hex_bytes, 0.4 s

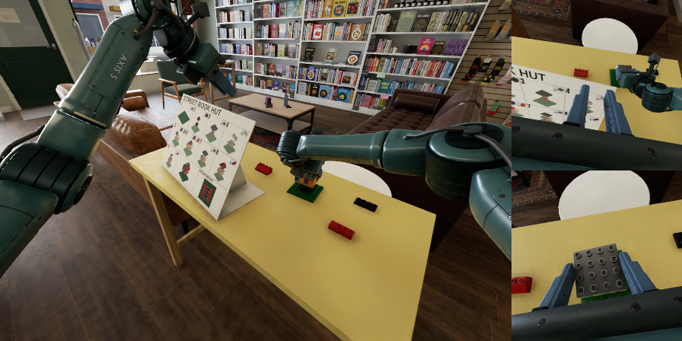R 173 369 568, 42 70 58, 81 0 -59, 63. L -69 109 525, 52 70 49, 68 1 -73, 22. Base. Camera 453, 0 55 84, 100 0 0

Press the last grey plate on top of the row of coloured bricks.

8E87F971B809898830850800800800800800800CC2800800800
